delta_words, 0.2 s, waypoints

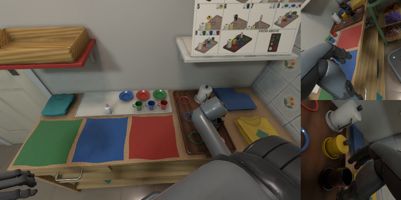R 346 566 374, 37 92 -16, 45 -3 89, 66, tips 20 7 124, 28 91 126, 6 88 125, -14 42 56. L -370 421 21, 0 100 0, -79 0 -61, 96, tips 17 13 122, 29 -106 123, 6 -107 125, -18 -107 121. Base. Head -28 48. Camera 659, 0 74 67, 100 0 0

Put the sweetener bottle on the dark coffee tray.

R left 66 up 23 away 21 tipaway 7 ccw 7 tipleft 4t500500500i500500500m500500500r500499501 L right 0 tipaway 0t500500500 B500500500 E501500
